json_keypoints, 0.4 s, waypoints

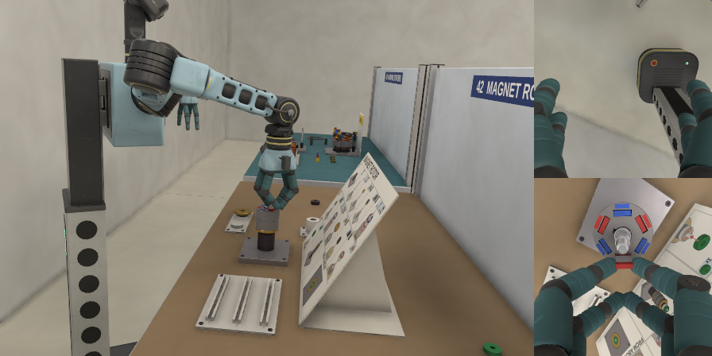R 290 -493 998, 0 0 -100, 100 -2 0, 10, tips 19 -12 130, 19 14 131, -19 6 128, -19 -5 128. L 310 350 1076, 0 0 -100, 0 -100 0, 112, tips 19 66 131, 19 -66 131, -19 -66 131, -19 66 131. Base. Camera -195 -1451 1314, 42 88 -23, 91 -42 5
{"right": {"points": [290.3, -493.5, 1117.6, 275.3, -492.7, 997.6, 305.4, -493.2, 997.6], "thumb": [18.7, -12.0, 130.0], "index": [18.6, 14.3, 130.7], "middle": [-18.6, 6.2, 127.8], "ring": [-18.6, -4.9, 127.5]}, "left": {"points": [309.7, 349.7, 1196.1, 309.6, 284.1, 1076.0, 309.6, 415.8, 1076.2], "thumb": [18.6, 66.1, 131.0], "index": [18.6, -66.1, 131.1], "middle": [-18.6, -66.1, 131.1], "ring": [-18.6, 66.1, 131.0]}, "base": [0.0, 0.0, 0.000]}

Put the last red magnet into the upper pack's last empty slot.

{"right": {"points": [290.2, -494.0, 1111.0, 280.3, -493.3, 991.0, 300.3, -493.5, 991.0], "thumb": [18.7, 1.5, 123.9], "index": [18.6, -7.6, 119.9], "middle": [-18.6, -6.3, 121.5], "ring": [-18.6, 7.3, 121.2]}, "left": {"points": [309.5, 349.8, 1196.1, 309.6, 284.2, 1076.0, 309.5, 415.9, 1076.2]}, "base": [-0.5, -0.3, 0.000]}
